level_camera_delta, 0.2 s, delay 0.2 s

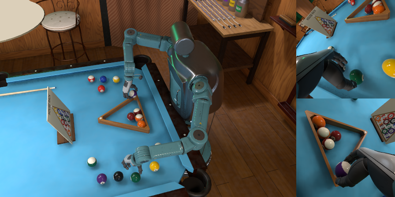R -96 1207 1332, 38 87 32, -66 50 -56, 51, tips 15 13 124, 22 79 126, 4 79 125. L -63 1211 735, 15 98 -10, 82 -17 -55, 63, tips 15 -8 124, 21 -86 125, 4 -85 125. Base. Camera 2063, 1 68 73, 100 -1 0

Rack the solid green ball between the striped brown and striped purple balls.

R501506499500500499485t502514499i499491499m500495499 L501506498499500500501t500500500m500500500 B500500500
